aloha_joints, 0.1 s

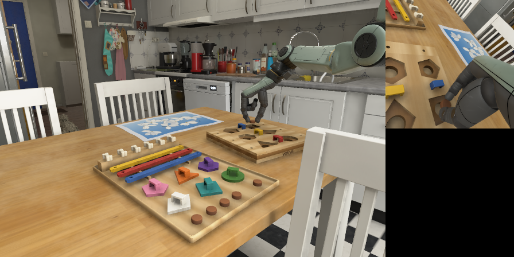R joints 53 19 72 32 -73 -62, 510 -375 69, 0 1 -100, 100 9 0, 6, tips 19 38 149, 21 74 150, 8 53 85, -13 49 76. Torso joints 745. Camera 376 633 321, 34 -90 -28, -94 -35 -2
[0.919, 0.338, 1.256, 0.565, -1.276, -1.090, 0.05, 0.019, 0.038, 0.149, 0.021, 0.074, 0.150, 0.008, 0.053, 0.085, -0.013, 0.049, 0.076, 0.745]

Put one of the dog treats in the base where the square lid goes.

[0.918, 0.336, 1.255, 0.562, -1.263, -1.092, 0.02, 0.020, 0.041, 0.148, 0.021, 0.071, 0.149, 0.008, 0.052, 0.085, -0.013, 0.049, 0.076, 0.745]
